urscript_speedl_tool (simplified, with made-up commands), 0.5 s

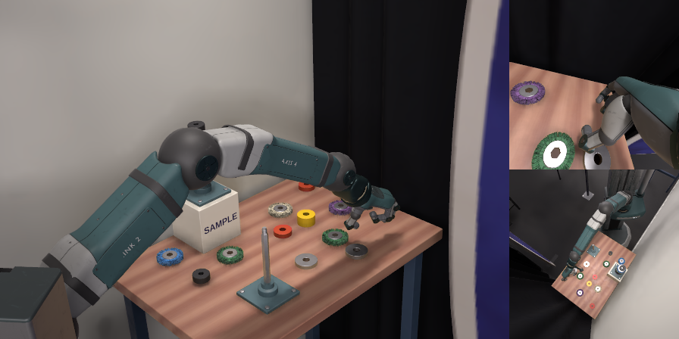R 207 812 1295, -9 95 30, 95 0 30, 35, tips 15 13 111, 15 81 112, 6 44 75. Base. Camera 847, -3 46 89, 100 6 0

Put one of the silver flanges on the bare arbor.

speedl(in_tool([-0.009, -0.014, -0.011, -0.03, 0.06, 0.08]), a=5)
rq_move(163)
set_thumb([0.000, 0.000, 0.000])
set_index([0.000, 0.000, 0.000])
set_middle([0.000, 0.000, 0.000])
set_base([0.000, 0.000, 0.000])
